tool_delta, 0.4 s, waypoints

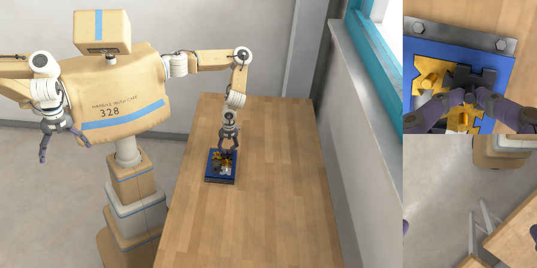R -451 749 869, 0 100 0, 87 0 50, 126, tips 0 -74 146, 0 74 147. L 115 1133 1306, 0 100 0, 100 0 10, 6, tips 0 12 145, 0 -11 146. Base. Camera 1186, -1 62 79, 100 1 0

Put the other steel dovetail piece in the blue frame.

R500500500 L499500503500500502494t500477488i500533479 B500500500
